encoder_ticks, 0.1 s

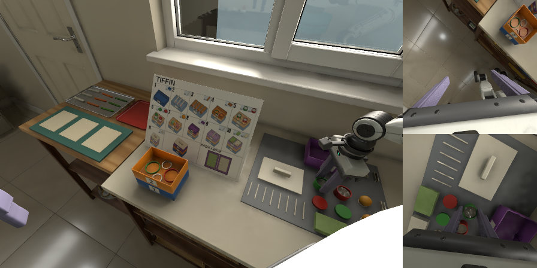R joints 86 102 -113 105 83 -64 -51, 275 -543 36, 0 0 -100, 83 -56 0, 42. L joints -29 130 41 121 -58 77 -129, 362 251 295, 0 0 -100, 0 -100 0, 128. Torso joints 389. Base. Head -24 44. Camera 145 -34 582, 66 -29 -70, -41 -91 0
3030,3204,759,3248,2996,1323,1467,42,1720,3528,2518,3427,1393,2925,583,128,389,0,0,2048,1775,2549

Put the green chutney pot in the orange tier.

3037,3196,791,3286,2990,1280,1513,40,1720,3528,2518,3427,1393,2925,582,128,389,0,0,2048,1777,2549
